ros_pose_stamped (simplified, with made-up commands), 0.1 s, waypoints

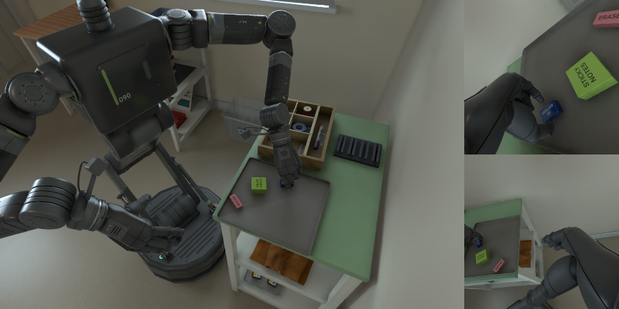R 396 -181 1030, -18 69 -70, 97 -1 -26, 96, tips 15 -12 123, 21 106 124, 4 106 125, -13 107 122, -28 104 102. L 477 217 833, 18 19 -97, -73 69 0, 23, tips 15 -20 124, 15 -74 125, 6 -43 74, -10 -40 66, -21 -39 59. Base. Camera 739 -277 1565, -48 46 -74, 73 68 -5
right_pose: {position: {x: 0.3961, y: -0.1812, z: 1.0299}, orientation: {x: -0.690, y: -0.613, z: -0.175, w: 0.342}}
right_gripper: {position: 0.0960}
right_thumb: {thumb_x: 0.0149, thumb_y: -0.0121, thumb_z: 0.1231}
right_index: {index_x: 0.0211, index_y: 0.1057, index_z: 0.1242}
right_middle: {middle_x: 0.0040, middle_y: 0.1063, middle_z: 0.1253}
right_ring: {ring_x: -0.0125, ring_y: 0.1067, ring_z: 0.1216}
right_little: {little_x: -0.0281, little_y: 0.1044, little_z: 0.1022}
left_pose: {position: {x: 0.4774, y: 0.2170, z: 0.8330}, orientation: {x: -0.393, y: 0.910, z: 0.052, w: 0.120}}
left_gripper: {position: 0.0233}
left_thumb: {thumb_x: 0.0150, thumb_y: -0.0201, thumb_z: 0.1243}
left_index: {index_x: 0.0148, index_y: -0.0736, index_z: 0.1252}
left_middle: {middle_x: 0.0064, middle_y: -0.0431, middle_z: 0.0740}
left_ring: {ring_x: -0.0099, ring_y: -0.0400, ring_z: 0.0658}
left_little: {little_x: -0.0212, little_y: -0.0394, little_z: 0.0592}
base: {forward: 0.0000, left: 0.0000, turn_left: 0.000}

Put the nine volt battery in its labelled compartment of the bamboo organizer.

right_pose: {position: {x: 0.3958, y: -0.1806, z: 1.0302}, orientation: {x: -0.690, y: -0.613, z: -0.175, w: 0.342}}
left_pose: {position: {x: 0.4772, y: 0.2161, z: 0.8221}, orientation: {x: -0.401, y: 0.907, z: 0.053, w: 0.120}}
left_gripper: {position: 0.0228}
left_thumb: {thumb_x: 0.0152, thumb_y: -0.0200, thumb_z: 0.1243}
left_index: {index_x: 0.0151, index_y: -0.0736, index_z: 0.1251}
left_middle: {middle_x: 0.0064, middle_y: -0.0431, middle_z: 0.0731}
left_ring: {ring_x: -0.0099, ring_y: -0.0401, ring_z: 0.0651}
left_little: {little_x: -0.0209, little_y: -0.0393, little_z: 0.0591}
base: {forward: -0.0004, left: 0.0003, turn_left: 0.000}
